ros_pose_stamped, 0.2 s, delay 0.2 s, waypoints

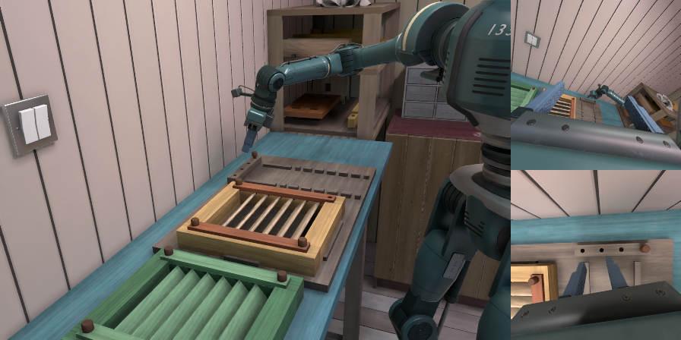R 486 -433 124, 32 -14 -94, -43 -90 -1, 36. L 284 101 574, 59 -78 -18, -71 -62 35, 110. Base. Camera 713 720 529, -19 -90 -38, -97 22 -4
right_pose: {position: {x: 0.4865, y: -0.4330, z: 0.1240}, orientation: {x: 0.960, y: -0.216, z: 0.172, w: 0.035}}
right_gripper: {position: 0.0362}
left_pose: {position: {x: 0.2837, y: 0.1007, z: 0.5742}, orientation: {x: 0.739, y: -0.212, z: 0.512, w: 0.383}}
left_gripper: {position: 0.1100}
base: {forward: 0.0000, left: 0.0000, turn_left: 0.000}

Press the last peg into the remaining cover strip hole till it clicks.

right_pose: {position: {x: 0.4543, y: -0.5158, z: 0.1167}, orientation: {x: 0.949, y: -0.266, z: 0.165, w: 0.044}}
right_gripper: {position: 0.0353}
